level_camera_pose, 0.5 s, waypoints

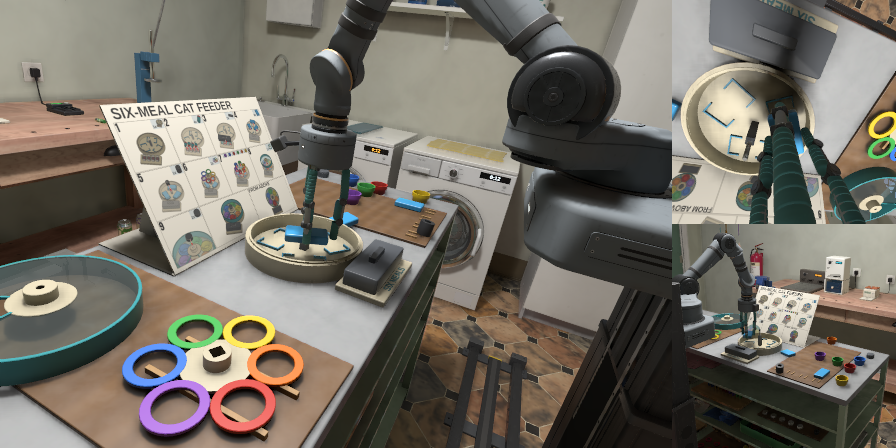R 2 322 715, -1 100 -1, 56 0 -83, 56. Base. Camera 409, 5 39 92, 99 -13 0
R501580429499600499556500417056 B500500500

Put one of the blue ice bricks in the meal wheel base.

R501588429498600500556501417050 B500499500
